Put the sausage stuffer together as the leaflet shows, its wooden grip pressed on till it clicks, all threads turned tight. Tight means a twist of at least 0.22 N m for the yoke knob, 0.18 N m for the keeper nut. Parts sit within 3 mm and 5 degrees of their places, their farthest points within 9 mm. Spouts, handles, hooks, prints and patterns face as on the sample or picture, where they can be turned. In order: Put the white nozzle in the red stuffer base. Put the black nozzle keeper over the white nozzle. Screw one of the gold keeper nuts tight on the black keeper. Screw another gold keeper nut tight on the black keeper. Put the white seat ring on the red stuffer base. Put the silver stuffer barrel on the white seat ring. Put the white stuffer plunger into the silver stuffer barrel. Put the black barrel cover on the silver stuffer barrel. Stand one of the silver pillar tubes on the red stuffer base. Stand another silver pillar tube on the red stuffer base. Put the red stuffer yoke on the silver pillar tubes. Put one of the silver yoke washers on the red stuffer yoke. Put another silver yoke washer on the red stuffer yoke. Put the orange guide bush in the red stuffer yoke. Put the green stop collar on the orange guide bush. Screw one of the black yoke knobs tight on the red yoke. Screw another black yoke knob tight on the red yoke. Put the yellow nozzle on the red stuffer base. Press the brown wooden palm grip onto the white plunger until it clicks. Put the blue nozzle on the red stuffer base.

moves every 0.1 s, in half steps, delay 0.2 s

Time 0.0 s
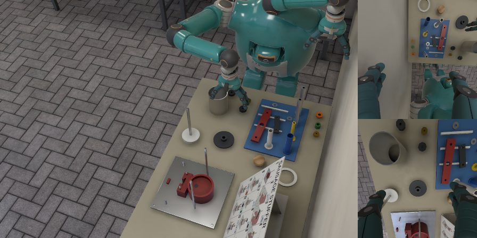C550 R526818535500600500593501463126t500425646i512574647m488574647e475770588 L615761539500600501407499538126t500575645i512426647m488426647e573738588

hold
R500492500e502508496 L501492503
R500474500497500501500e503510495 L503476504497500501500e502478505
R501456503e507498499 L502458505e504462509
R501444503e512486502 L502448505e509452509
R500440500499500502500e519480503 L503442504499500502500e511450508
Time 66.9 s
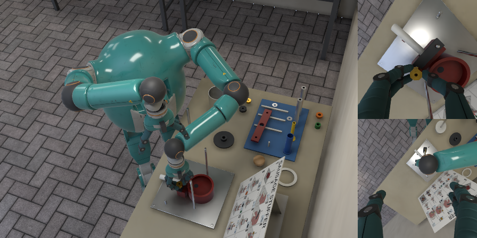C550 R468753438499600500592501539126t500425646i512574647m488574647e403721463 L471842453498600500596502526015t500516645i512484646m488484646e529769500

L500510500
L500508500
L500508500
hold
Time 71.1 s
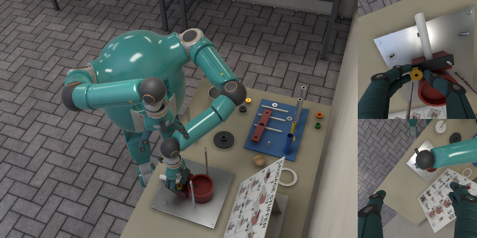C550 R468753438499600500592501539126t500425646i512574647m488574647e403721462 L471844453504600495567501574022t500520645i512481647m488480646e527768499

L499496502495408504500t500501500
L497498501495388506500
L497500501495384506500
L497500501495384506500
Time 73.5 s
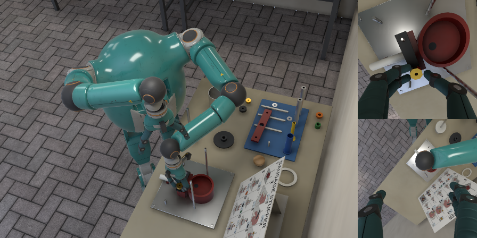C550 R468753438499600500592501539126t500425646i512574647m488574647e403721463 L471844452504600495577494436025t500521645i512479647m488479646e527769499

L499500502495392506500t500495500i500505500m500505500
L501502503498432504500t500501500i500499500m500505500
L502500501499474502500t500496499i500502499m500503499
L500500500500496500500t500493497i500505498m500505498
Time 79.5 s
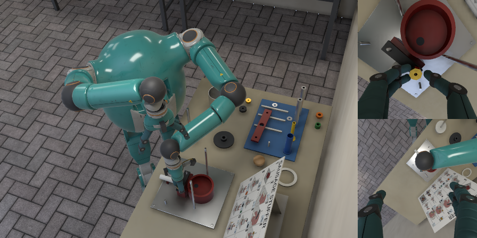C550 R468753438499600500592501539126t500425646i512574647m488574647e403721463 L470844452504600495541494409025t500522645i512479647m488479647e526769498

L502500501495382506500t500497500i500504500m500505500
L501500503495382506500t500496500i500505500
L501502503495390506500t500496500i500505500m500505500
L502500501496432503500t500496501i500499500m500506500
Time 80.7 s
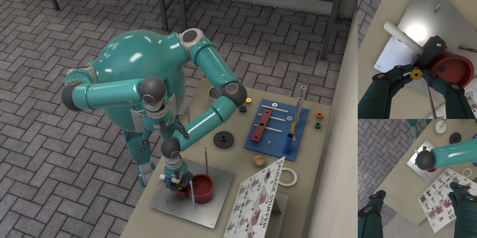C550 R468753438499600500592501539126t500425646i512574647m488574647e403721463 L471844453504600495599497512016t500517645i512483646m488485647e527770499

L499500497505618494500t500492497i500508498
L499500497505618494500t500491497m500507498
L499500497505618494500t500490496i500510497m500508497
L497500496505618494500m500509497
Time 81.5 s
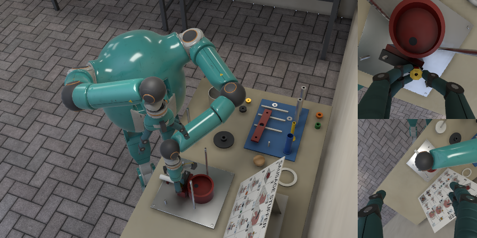C550 R468753438499600500592501539126t500425646i512574647m488574647e403721463 L470844452504600496493496400015t500516645i512483647m488485646e526769498

L497500501505618494500
L497500501505618494500
L497500501505618494500
L499500502505618494500
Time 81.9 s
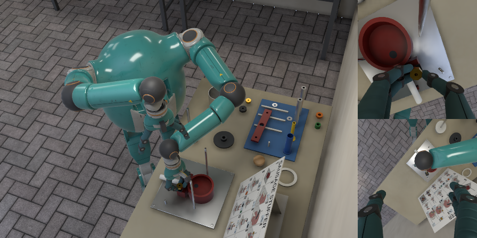C550 R468753438499600500592501539126t500425646i512574647m488574647e403721463 L470844452504600496418501443015t500516645i512483647m488485647e526769498

L499500502505620494500
L500500500505618494500
L502500501505618494500t500492497m500509497e502492501
L502500501505618494500t500491497i500511496
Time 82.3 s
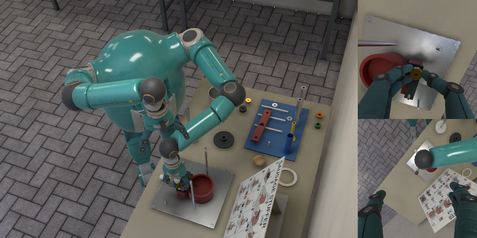C550 R468753438499600500592501539126t500425646i512574647m488574647e403721463 L470844453504600495404505528015t500516644i512483647m488484647e526769498

L502500501507618495500
L502500501507618495500t500492497i500509496
L503500499505618494500t500493498i500508497m500508497
L503500499505618494500t500496499i500506498m500505498
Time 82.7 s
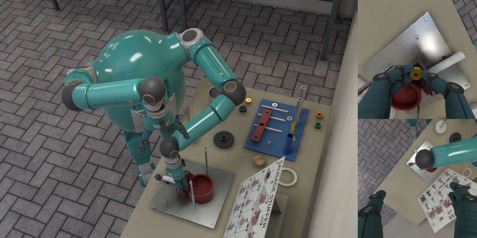C550 R468753438499600500592501539126t500425646i512574647m488574647e403721463 L470844453504600495462506592015t500516645i512484647m488485647e527768499

L503500499505618494500t500498500i500502500m500501500
L503500499505610494500t500500499i500499500m500499500
L501500498502568496500t500502500i500498500m500498500
L500502500501524498500t500503500i500497500m500497500
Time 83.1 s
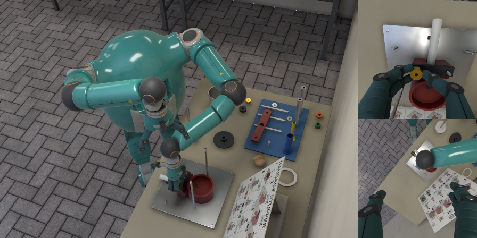C550 R468753438499600500592501539126t500425646i512574647m488574647e403721463 L471844453504600495548502588016t500517645i512484647m488484647e527768499

Lt500502500m500497500
L500500500i500498500
L500500500499490502500t500500499
L499500502498450504500t500501500m500498500
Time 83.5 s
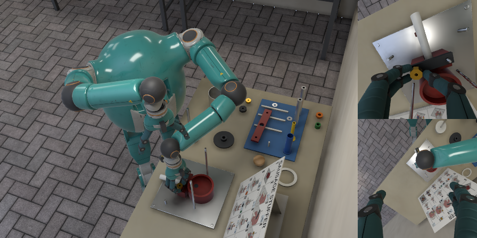C550 R468753438499600500592501539126t500425646i512574647m488574647e403721463 L471845453504600495572500569022t500520645i512481647m488481647e527768499

L499500502495408504500e498494499
L497500501495386506500
L496500500495382506500
L497500501495382506500
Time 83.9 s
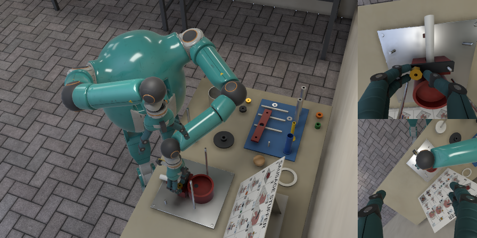C550 R468753438499600500592501539126t500425646i512574647m488574647e403721463 L471845453504600495543503590024t500521645i512479647m488479647e527768499

L497500501495384506500
L498500499495384506500
L496500498495382506500
L497500496495382506500
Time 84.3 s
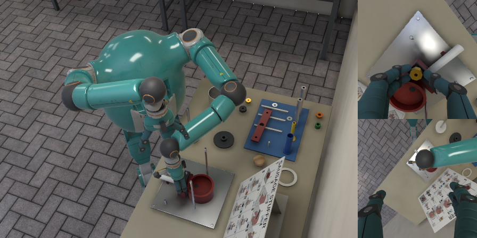C550 R468753438499600500592501539126t500425646i512574647m488574647e403721463 L470845453504600495457506590025t500521645i512479647m488479647e527768499

L499500497495382506500
L499500497493382505500e496494498
L499500497493382505500
L499498497495382506500
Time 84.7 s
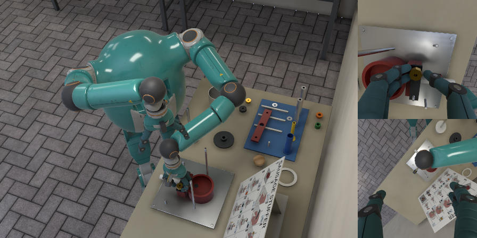C550 R468753438499600500592501539126t500425646i512574647m488574647e403721463 L469845453503600495403504523025t500521645i512479647m488479647e526769498

L501500498496382507500
L502500496495382506500
L504500497495382506500
L503500499495382506500
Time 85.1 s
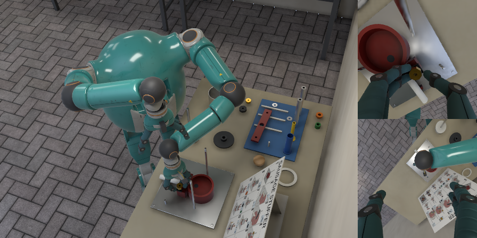C550 R468753438499600500592501539126t500425646i512574647m488574647e403721463 L469845452504600495421500439025t500521645i512479647m488479647e526769498

L503500499495382506500
L503500499495382506500
L504500500495382506500e500496500
L502500501495384506500
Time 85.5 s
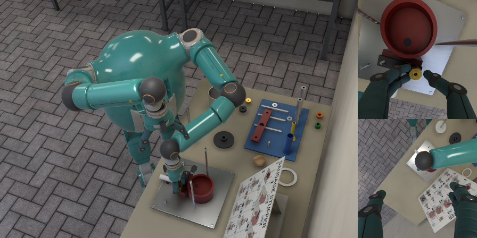C550 R468753438499600500592501539126t500425646i512574647m488574647e403721463 L470845452503600495498495400025t500521645i512479647m488479647e526770498

L502500501495384504500
L503500504495382504500
L501500503495382506500t500497501i500505500m500506500
L501500503495382506500t500496501i500506500
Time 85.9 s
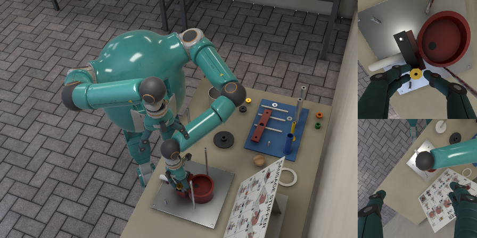C550 R468753438499600500592501539126t500425646i512574647m488574647e403721463 L471845452504600495576494435025t500521645i512479647m488479647e527769499

L501500503495390506500t500496500i500506499m500507499
L502500501495432504500t500494499i500501499m500502499
L501500498497476501500t500496499i500503499m500504499
Lt500493497i500507498m500507497
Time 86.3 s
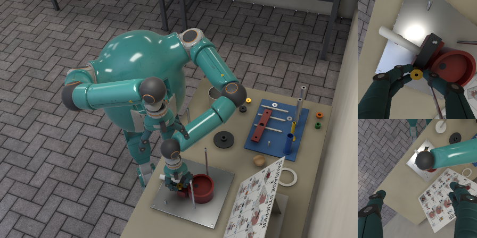C550 R468753438499600500592501539126t500425646i512574647m488574647e403721463 L471844453504600496599497516018t500518646i512483647m488483647e527770499

L500500500500500500500t500489495i500511496m500511496
L501500498500508500500i500511496m500511496
L501498498504548497500t500491496i500509497m500509497
L500498496505594496500t500492497i500508497m500507497
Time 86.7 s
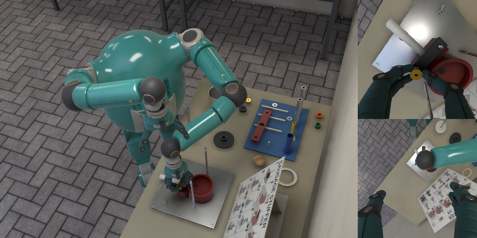C550 R468753438499600500592501539126t500425646i512574647m488574647e403721463 L471845453504600495596498527015t500516645i512484647m488484647e528770499

L500498496505614494500t500491496i500509497m500508497
L500498496505616494500t500492497i500508498m500507498
L499500497505618494500t500491496i500509497m500508497
L497500496505618494500t500489496i500510497m500509497e495490497
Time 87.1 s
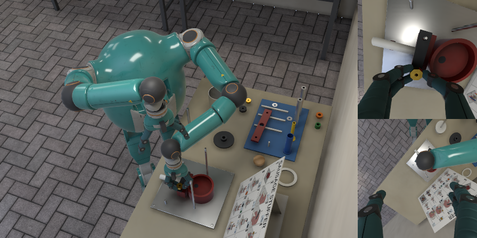C550 R468753438499600500592501539126t500425646i512574647m488574647e403721463 L471845452504600495595495470015t500517645i512484647m488485646e527770499

L497498496505620494500
L497498496504618493500t500490496
L496500498504618493500t500489496i500511496
L496500498505618494500
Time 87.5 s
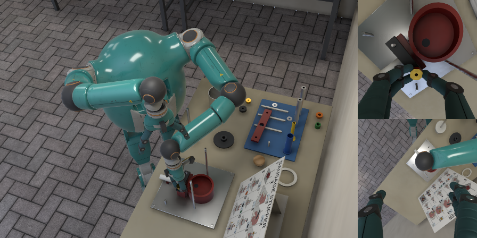C550 R468753438499600500592501539126t500425646i512574647m488574647e403721463 L470845452504600496536495407015t500516645i512484647m488485646e526769498

L498500499505618494500
L497500501505618494500t500490496m500510497
L497500501505618494500
L497500501505618494500
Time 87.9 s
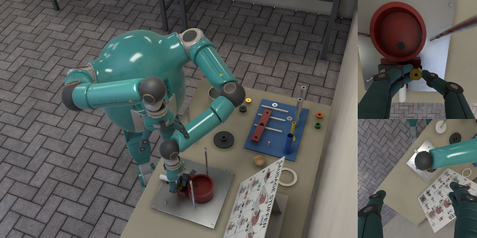C550 R468753438499600500592501539126t500425646i512574647m488574647e403721463 L470845452504600495451498413015t500516645i512483647m488484647e526769498

L499500502505618494500
L499500502505618494500
L499500502505618494500
L502500501505618494500t500491497i500510496m500509497
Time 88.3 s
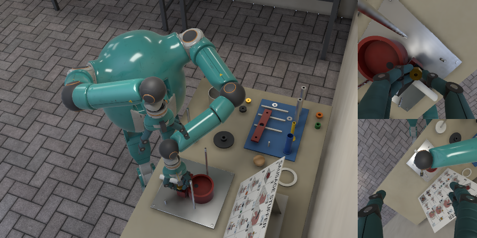C550 R468753438499600500592501539126t500425646i512574647m488574647e403721463 L470845453504600495401503484015t500516645i512484647m488484647e526769498

L502500501505618494500t500490496i500511495m500510496
L502500501505618494500
L503500499505620494500i500511496
L503498499505618494500t500491497i500510497m500509497e500490500
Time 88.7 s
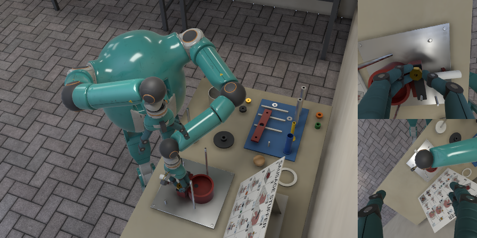C550 R468753438499600500592501539126t500425646i512574647m488574647e403721463 L470845453504600495425506566015t500516645i512484647m488484647e526769498

L503498499505618494500t500490496i500510496m500510497
L503500499505618494500t500492497i500508497m500507498
L503500499505618494500t500497499i500503499m500502499
L503500499505610494500t500501500i500499500m500499500
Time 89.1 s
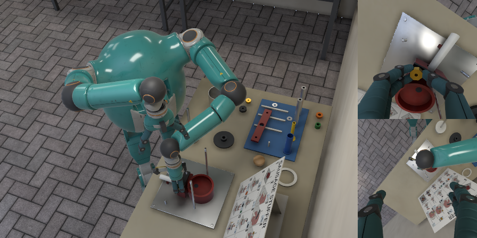C550 R468753438499600500592501539126t500425646i512574647m488574647e403721463 L470845453504600495505504600015t500516645i512484647m488485647e527768498

L501500498504568497500t500502500i500498500m500498500
L501500498501524498500t500503500i500497500m500497500
Li500497500m500497500
hold
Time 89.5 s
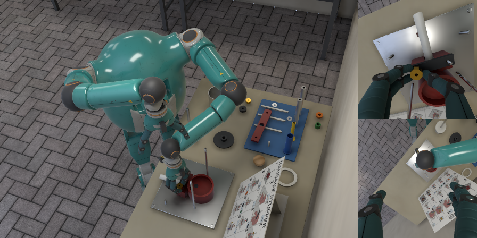C550 R468753438499600500592501539126t500425646i512574647m488574647e403721463 L471845453504600495571501571019t500518645i512482647m488483647e527768499

L499500502500492500500m500498500
L499500502498450504500t500501500
L497500501495406504500
L497500501495386506500t500501500
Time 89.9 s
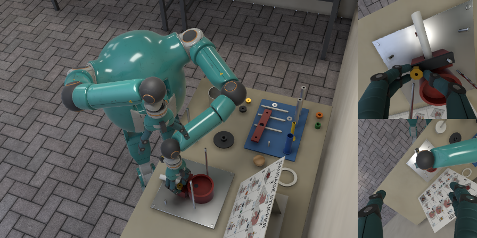C550 R468753438499600500592501539126t500425646i512574647m488574647e403721463 L471845453504600495571500571023t500520645i512480647m488480647e527768499

L496500503495384506500
L497500501495382506500e498496499
L496500500495382506500
L498500499493384505500
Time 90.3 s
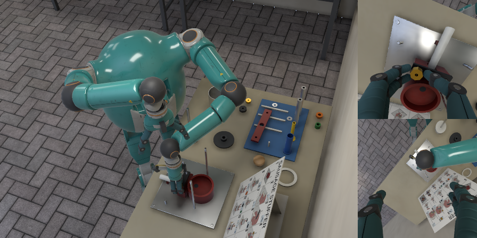C550 R468753438499600500592501539126t500425646i512574647m488574647e403721463 L470845453504600496500505600025t500521645i512479647m488480647e527768499

L498500499493384505500
L499500497495382506500
L499500497495382506500
L499500497495382506500
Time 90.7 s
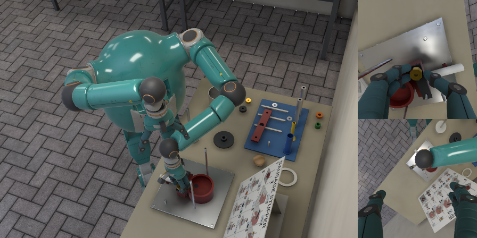C550 R468753438499600500592501539126t500425646i512574647m488574647e403721462 L470845453504600495422506563025t500521645i512479647m488480647e526768498

L499500497495382506500
L499500497495382506500e498496499
L499500497493382505500
L502500496493382505500m500500499
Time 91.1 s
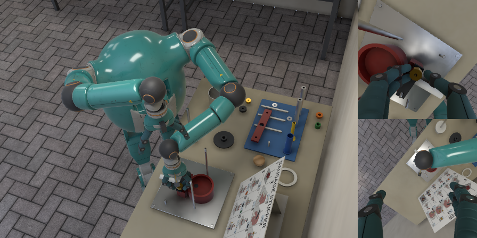C550 R468753438499600500592501539126t500425646i512574647m488574647e403721463 L469845452504600496402503479025t500521645i512479647m488480647e526769498

L503500499495382506500
L503500499495382506500
L503500499495382506500
L503500499495384506500
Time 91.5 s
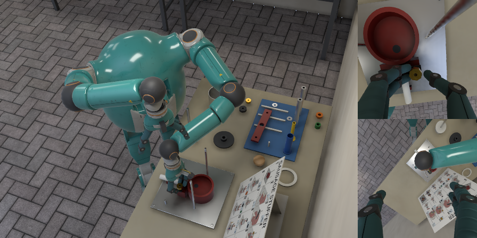C550 R468753438499600500592501539126t500425646i512574647m488574647e403721462 L470845452504600495455498411025t500521645i512479647m488480646e526769498

L503500499495382506500
L502500501495382506500
L504500502495382506500e501496503
L504500502493382505500i500500499
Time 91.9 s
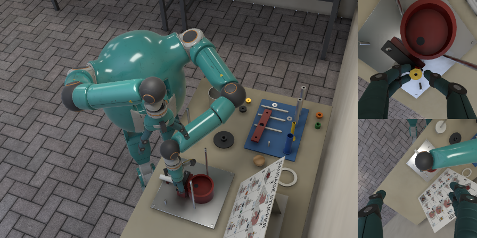C550 R468753438499600500592501539126t500425646i512574647m488574647e403721462 L470845452504600495541494409025t500521645i512479647m488480646e527770498

L502500501493382505500t500496500i500505499m500503500
L501502503495382506500t500495500i500501500m500504500
L501500503496390507500i500499500m500504500
L501500503498432504500m500504500
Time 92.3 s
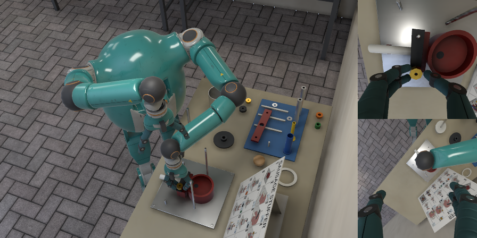C550 R468753438499600500592501539126t500425646i512574647m488574647e403721463 L471845452504600495597495475023t500521645i512480646m488480646e527770499

L500500500499474502500t500501500m500504500
Lt500496498i500504499m500503499
L500500500t500487495i500510497m500508497
L500500500501510498500i500510497m500508497
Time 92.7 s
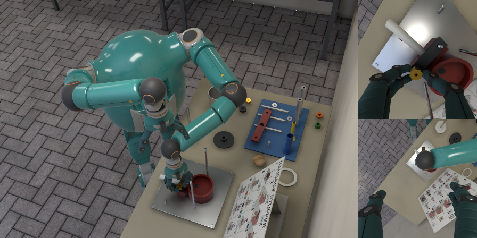C550 R468753438499600500592501539126t500425646i512574647m488574647e403721463 L471845452504600495596498527019t500518646i512479646m488483647e527770499

L500500500502550496500t500488495
L498498499505592496500t500486494i500511496m500510496
L499498497505612494500
L499498497505614494500
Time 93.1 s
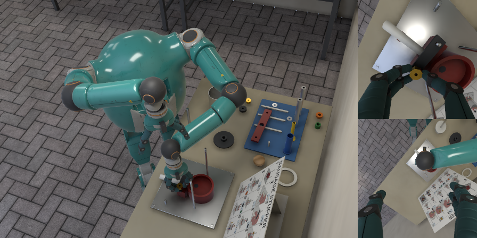C550 R468753438499600500592501539126t500425646i512574647m488574647e403721463 L471845452504600495599497512016t500516645i512481646m488484646e527770499

L498498499505616494500i500511497
L498498499505616494500
L498498499505616494500
L498498499505616494500
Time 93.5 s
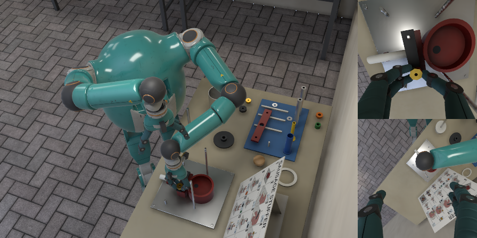C550 R468753438499600500592501539126t500425646i512574647m488574647e403721463 L471845452504600495574494433015t500516645i512481646m488485646e527770499

L498498499505616494500
L498498499505616494500
L498498499505616494500t500486494i500512496m500511496e498490499
L498498499505616494500t500484493i500514495m500513495
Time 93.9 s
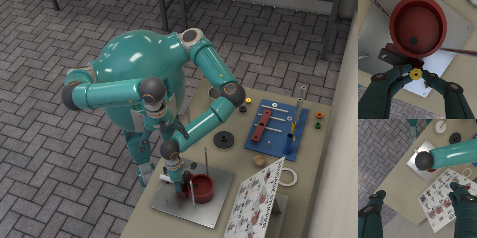C550 R468753438499600500592501539126t500425646i512574647m488574647e403721463 L470845452504600496496496400015t500515645i512481646m488485646e526770498

L499498502505616494500t500482492i500516494m500514495
L500498500505616496500t500481491m500515494
L500498500505616496500
L500498500503612495500
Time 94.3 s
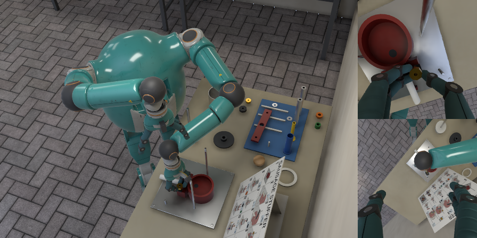C550 R468753438499600500592501539126t500425646i512574647m488574647e403721463 L469845452504600496421501439014t500515645i512482646m488485646e525769498

L500498500503592495500
L501498498502568496500
L501498498504556497500
L501498498502554496500
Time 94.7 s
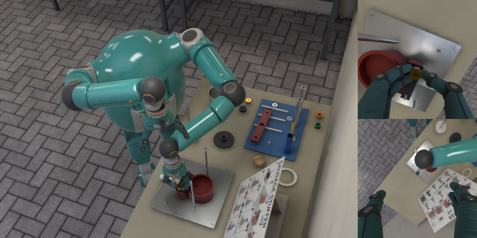C550 R468753438499600500592501539126t500425646i512574647m488574647e403721463 L469845453504600495401504514014t500514645i512482646m488485646e526769498

L501498498502556496500
L501498498502556496500
L501498498502554496500
L501498498501552498500
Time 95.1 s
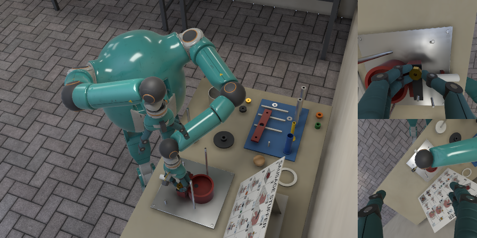C550 R468753438499600500592501539126t500425646i512574647m488574647e403721463 L470845453504600495416506554014t500514644i512482646m488485646e526769498

L500498496501540498500
L500498496501528498500
L497498496500522500500
L498500499500492500500t500482492i500517494
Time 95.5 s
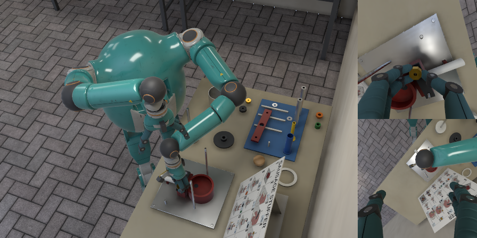C550 R468753438499600500592501539126t500425646i512574647m488574647e403721463 L470845454504600495440506580014t500515644i512482646m488486646e527769499

hold
hold
hold
hold
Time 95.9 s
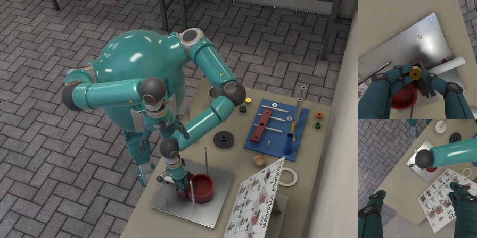C550 R468753438499600500592501539126t500425646i512574647m488574647e403721463 L470845454504600496441506580013t500515645i512482646m488486646e526769498

Lt500490496i500509497m500507497
Lt500499500i500501500m500501500
Lt500501500i500499500m500499500
L500496500
L496474507t500501500i500499500m500499500
L490452519t500502500i500498500m500498500
L473450551t500507500i500495500m500493500
L465464583t500507500i500497500
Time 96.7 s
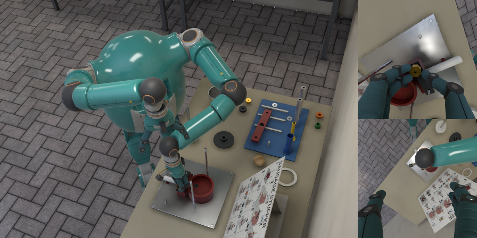C550 R468753437499600500592501539126t500425646i512574647m488574647e403721463 L470841454504600496441506580019t500517645i512479647m488483646e527767499

L482476599m500495500
L507490599t500503500
L546508581
L577522561502500501500
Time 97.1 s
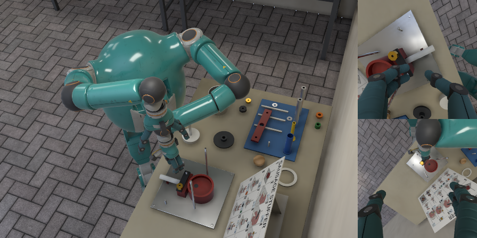C550 R468753438499600500592501539126t500425646i512574647m488574647e403721463 L465834472505600495441507581030t500524645i512476647m488477646e530761501

L578526541
L560520527
L533512515e525498525
Le505494507
